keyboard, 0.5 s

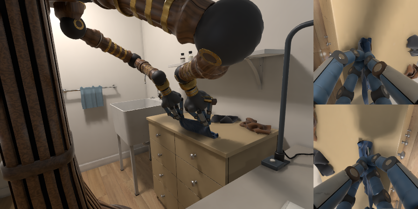R 236 250 774, 42 88 24, -89 34 31, 0, tips 0 -7 182, 14 2 181, 2 10 184, -12 1 182. L 128 262 950, 42 88 24, 19 -34 92, 0, tips 0 7 182, 15 -1 180, 4 -11 182, -10 -2 183. Base. Camera 494, -1 18 98, 100 7 0

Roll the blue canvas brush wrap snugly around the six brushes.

R> d18 r6 w11 k2 j4 L> d16 r4 w9 k2 j4
